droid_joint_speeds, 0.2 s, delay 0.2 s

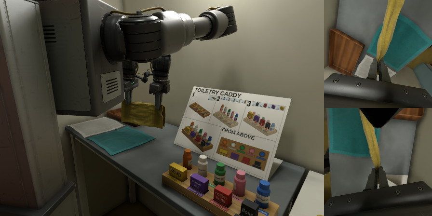R joints 105 40 -112 134 -66 -10 -72, 432 -222 986, 18 13 -98, 95 -29 13, 7. L joints 105 -15 -110 86 -77 7 84, 486 -53 987, 17 13 -98, -95 29 -13, 7. Torso joints 775. Camera -442 -410 1219, 95 18 -27, 19 -98 -1

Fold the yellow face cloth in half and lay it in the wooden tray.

[-0.07, -0.39, 0.04, -0.38, -0.06, -0.17, 0.16, 0.94, -0.02, 0.28, -0.13, -0.03, 0.20, -0.29, -0.35, 0.95, 0.000]
